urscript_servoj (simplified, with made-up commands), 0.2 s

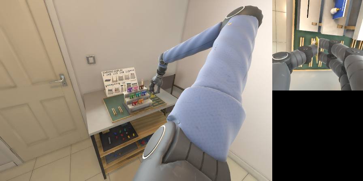R joints 26 125 -61 100 -41 26 119, 361 -951 143, 22 -1 -97, 84 -51 20, 0, tips 0 -9 175, 15 8 177, -15 8 177. Torso joints 610. Base. Head -62 28. Camera 94 -90 653, 41 -77 -48, -88 -47 0
servoj([0.4541, 2.1826, -1.0646, 1.7368, -0.7146, 0.4596, 2.0784])
rq_move(255)
set_thumb([0.000, -0.009, 0.175])
set_index([0.015, 0.008, 0.177])
set_middle([-0.015, 0.008, 0.177])
set_torso([0.610])
set_base([0.000, 0.000, 0.0000])
set_head([-1.0831, 0.4949])

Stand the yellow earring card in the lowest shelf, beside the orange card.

servoj([0.4906, 2.2360, -1.0569, 1.8801, -0.7098, 0.3606, 2.1105])
set_thumb([0.000, 0.015, 0.161])
set_index([0.015, -0.012, 0.167])
set_middle([-0.015, -0.011, 0.167])
set_base([0.000, 0.000, 0.0006])
set_head([-1.0817, 0.4954])
